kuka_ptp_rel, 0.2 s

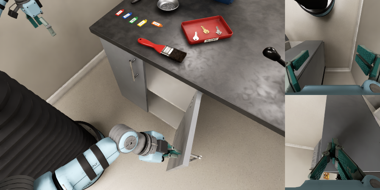R joints -3 42 74 6 -53 66, 352 -596 812, 33 -55 -77, 86 51 0, 0. L joints 34 0 81 0 -115 0, 455 212 905, 0 0 -100, 0 100 0, 120. Torso joints 419. Camera 252 -581 1383, 34 33 -88, 60 -80 -6

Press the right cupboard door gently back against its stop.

R: PTP_REL {A1 0.93, A2 0.32, A3 -1.61, A4 1.04, A5 0.74, A6 -0.81}
L: PTP_REL {A1 0.09, A2 -0.11, A3 -0.18, A4 -0.14, A5 0.07, A6 0.00}
